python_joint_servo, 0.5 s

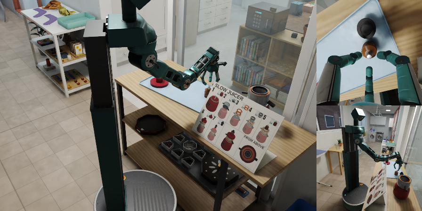R joints -35 44 72 21 -82 150, 526 358 110, 0 0 -100, -36 -93 0, 42, tips 0 -29 153, 26 15 152, -25 14 153. Torso joints 604. Base. Camera -2 -1242 1060, 10 82 -56, 99 -12 0
arm.servo_j([-0.607, 0.764, 1.264, 0.372, -1.430, 2.613])
arm.gripper.move(0.042)
arm.move_thumb(0.000, -0.029, 0.153)
arm.move_index(0.026, 0.015, 0.152)
arm.move_middle(-0.025, 0.014, 0.153)
torso.move(0.604)
base.move(0.000, 0.000, 0.000)

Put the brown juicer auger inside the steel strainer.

arm.servo_j([-0.605, 0.724, 1.221, 0.378, -1.352, 2.580])
arm.gripper.move(0.024)
arm.move_thumb(0.000, -0.020, 0.153)
arm.move_index(0.019, 0.010, 0.153)
arm.move_middle(-0.016, 0.009, 0.153)
